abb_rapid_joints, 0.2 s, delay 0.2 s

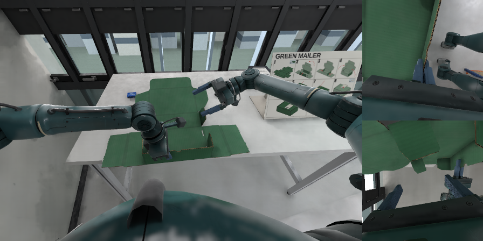R joints 70 47 -80 68 146 -66 78, 549 -166 141, 1 90 -43, -98 -7 -18, 105. L joints 81 22 -100 106 80 -65 -8, 382 -15 53, -1 -24 -97, -100 6 0, 3. Torso joints 367. Base. Head -10 46. Camera 108 -14 515, 68 -12 -72, -17 -99 0
T_ROB_R: MoveAbsJ [69.5,46.6,-80.1,67.7,145.6,-66.2,78.3], vmax, fine, tool0;
T_ROB_R: g_MoveTo 104.5;
T_ROB_L: MoveAbsJ [81.5,22.0,-100.3,105.6,80.4,-65.4,-8.4], vmax, fine, tool0;
T_ROB_L: g_MoveTo 2.5;
Set_torso [366.6];
Set_base [0.0,0.0,0.0];
Set_head [-9.8,46.3];

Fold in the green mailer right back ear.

T_ROB_R: MoveAbsJ [53.9,43.8,-62.3,66.9,146.4,-66.8,95.6], vmax, fine, tool0;
T_ROB_R: g_MoveTo 109.9;
T_ROB_L: MoveAbsJ [81.4,22.0,-100.3,105.5,80.6,-65.4,-8.4], vmax, fine, tool0;
T_ROB_L: g_MoveTo 0.0;
Set_base [0.1,0.0,0.0];
